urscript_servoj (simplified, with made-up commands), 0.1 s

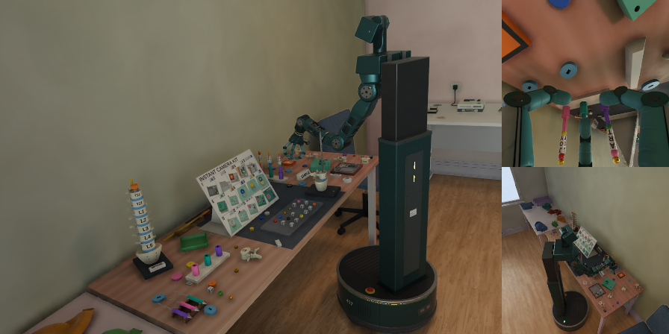R joints -16 28 91 -4 -88 -127, 548 197 92, -5 46 -89, -86 43 27, 46, tips 0 -32 136, 27 16 136, -27 16 136. Torso joints 610. Base. Camera -1288 1394 841, 84 -42 -33, -48 -87 -12
servoj([-0.2796, 0.4856, 1.5951, -0.0676, -1.5385, -2.2211])
rq_move(175)
set_thumb([0.000, -0.032, 0.136])
set_index([0.027, 0.016, 0.136])
set_middle([-0.027, 0.016, 0.136])
set_torso([0.610])
set_base([0.000, 0.000, 0.0000])

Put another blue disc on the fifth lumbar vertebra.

servoj([-0.3187, 0.5087, 1.5323, -0.1326, -1.4774, -2.3400])
set_thumb([0.000, -0.032, 0.137])
set_base([0.000, 0.000, 0.0002])
